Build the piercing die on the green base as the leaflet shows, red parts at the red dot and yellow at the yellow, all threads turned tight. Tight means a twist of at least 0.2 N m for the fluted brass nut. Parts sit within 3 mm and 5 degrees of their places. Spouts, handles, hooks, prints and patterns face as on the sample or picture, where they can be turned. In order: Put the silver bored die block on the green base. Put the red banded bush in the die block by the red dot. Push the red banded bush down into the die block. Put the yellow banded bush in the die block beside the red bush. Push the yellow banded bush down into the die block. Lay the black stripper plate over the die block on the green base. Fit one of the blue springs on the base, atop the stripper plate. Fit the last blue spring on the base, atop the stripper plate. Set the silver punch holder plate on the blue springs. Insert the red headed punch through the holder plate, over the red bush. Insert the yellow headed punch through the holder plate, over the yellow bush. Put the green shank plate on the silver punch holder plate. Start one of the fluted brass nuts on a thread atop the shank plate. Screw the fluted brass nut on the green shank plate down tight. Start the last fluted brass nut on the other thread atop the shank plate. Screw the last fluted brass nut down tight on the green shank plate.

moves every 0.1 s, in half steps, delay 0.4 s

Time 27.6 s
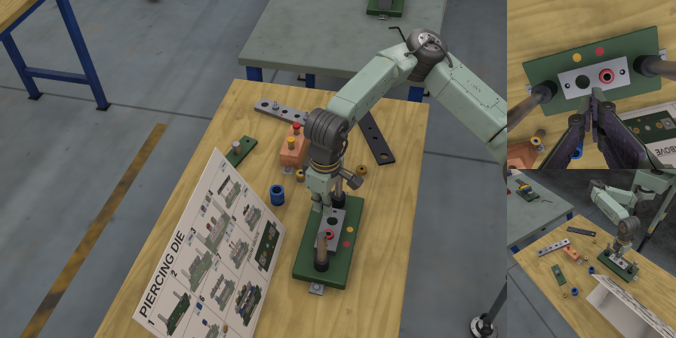C546 R523728438499600500443500418003e587676501

R479538598502520501531
R480546585502518501500
R485550574502516501500
R489546550502512501500
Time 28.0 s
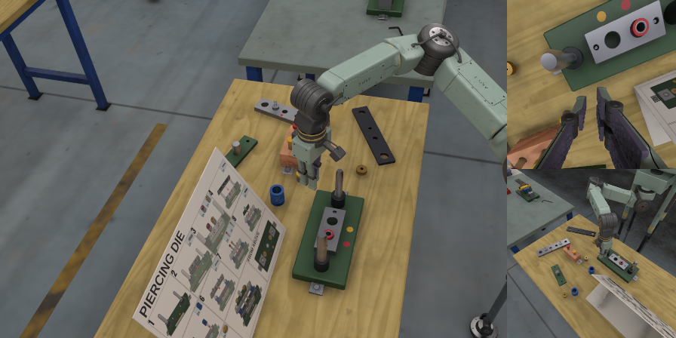C546 R518729460500600499432499427014e595677507

R493534525
R498518510
R501506503500500500500
R501500498
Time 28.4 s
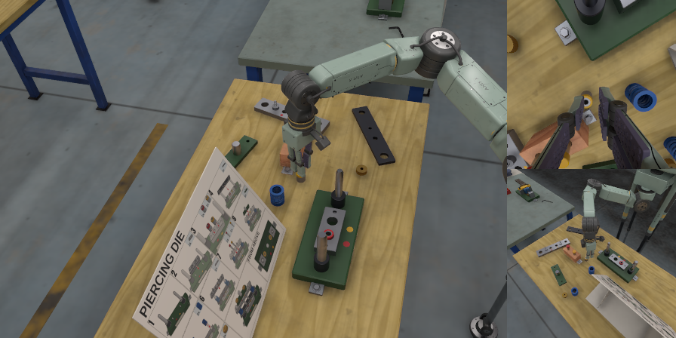C546 R514738479500600500423500437024e599683510

hold
hold
R500500500
R500508500
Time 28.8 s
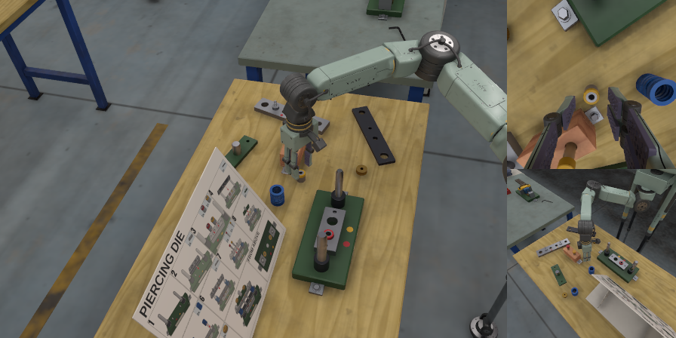C546 R513743482500600500421500439045e599685511

R500522500
R501532498500500500460
R501530498500500500460
R500520500500500500460
R500508500500500500461
R500502500
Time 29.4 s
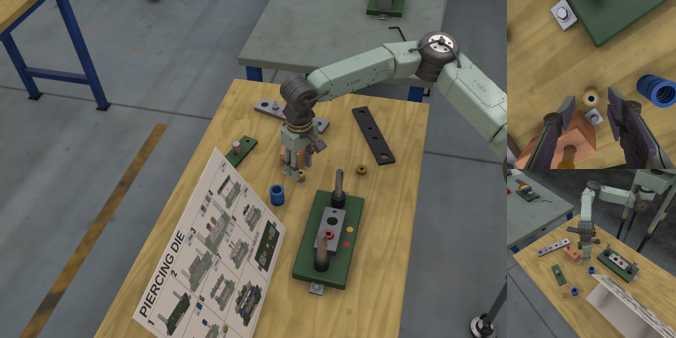C546 R513745482500600500421500439045e599686511

hold
hold
hold
hold
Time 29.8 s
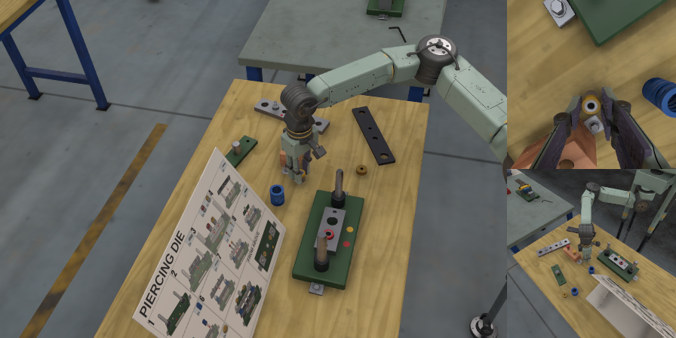C546 R513749482500600500421500438024e599688512

R498484495500502500500
R495468487500506500500
R493456466500516500500
R490456448500528500500
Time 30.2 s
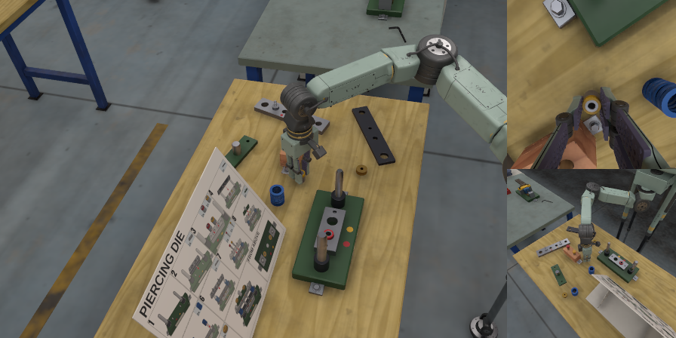C546 R513749482500600500421500438023e599688511

R497460433500534500500
R505466430500538500500
R514470428500540500500
R522472426500540500500
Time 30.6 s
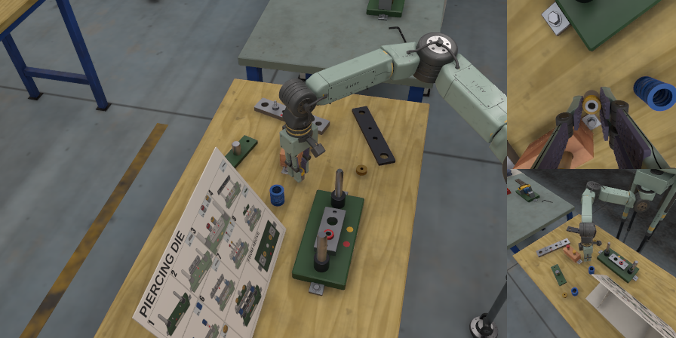C546 R513744479500600500418500443023e597685510

R527476429500540500500
R532480433498540499500
R536484433498540499500e494492493
R540486435500538500500e493504497
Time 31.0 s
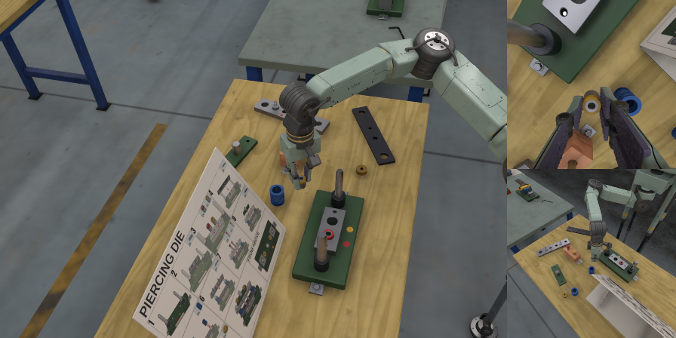C546 R513736464500600501406500467023e593679506

R544494434500538500500
R545500439498538499500e492500494
R534508454498528499500e487516499
R519514471498516499500e488526503
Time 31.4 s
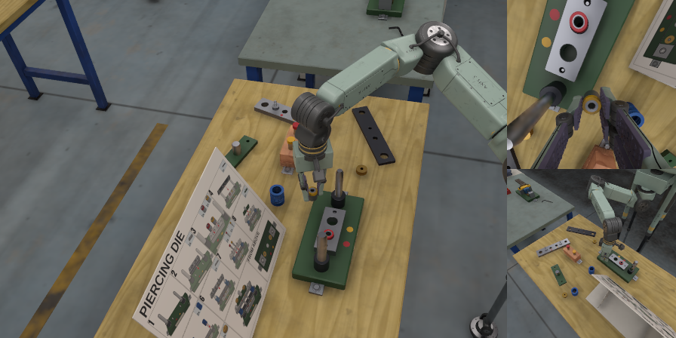C546 R520732450500600500400500494023e592674504

R508512486
hold
hold
R500500500500502500500
